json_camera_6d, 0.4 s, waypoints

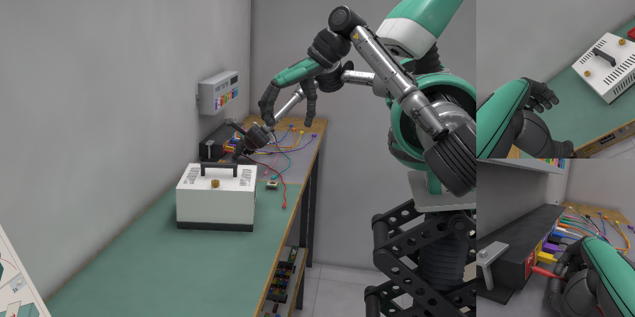R -13 -12 1756, -47 64 61, 26 -56 78, 0, tips 17 37 106, 19 56 108, 6 43 74, -9 40 65, -21 39 60. L 107 -81 1020, -1 95 30, 97 8 -22, 61, tips 15 -9 125, 21 -85 126, 4 -85 125, -12 -86 122, -27 -87 110. Base. Camera 538, 1 -95 -30
{"right": {"position": [-0.013, -0.012, 1.756], "rotation": [-0.845, -0.526, -0.094, 0.263, -0.563, 0.783], "gripper": 0.000, "thumb": [0.017, 0.037, 0.106], "index": [0.019, 0.056, 0.108], "middle": [0.006, 0.043, 0.074], "ring": [-0.009, 0.040, 0.065], "little": [-0.021, 0.039, 0.060]}, "left": {"position": [0.107, -0.081, 1.020], "rotation": [0.234, -0.293, 0.927, 0.972, 0.080, -0.221], "gripper": 0.061, "thumb": [0.015, -0.009, 0.125], "index": [0.021, -0.085, 0.126], "middle": [0.004, -0.085, 0.125], "ring": [-0.012, -0.086, 0.122], "little": [-0.027, -0.087, 0.110]}, "base": [0.000, 0.000, 0.000]}

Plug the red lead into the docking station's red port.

{"right": {"position": [-0.014, -0.016, 1.753], "rotation": [-0.896, -0.445, -0.016, 0.266, -0.565, 0.781], "gripper": 0.000, "thumb": [0.018, 0.040, 0.105], "index": [0.020, 0.050, 0.106], "middle": [0.006, 0.044, 0.074], "ring": [-0.009, 0.040, 0.066], "little": [-0.021, 0.039, 0.059]}, "left": {"position": [0.107, -0.081, 1.020], "rotation": [0.234, -0.292, 0.927, 0.972, 0.080, -0.221], "gripper": 0.061, "thumb": [0.015, -0.009, 0.125], "index": [0.021, -0.084, 0.126], "middle": [0.004, -0.084, 0.125], "ring": [-0.012, -0.086, 0.122], "little": [-0.027, -0.087, 0.109]}, "base": [0.000, 0.000, 0.001]}
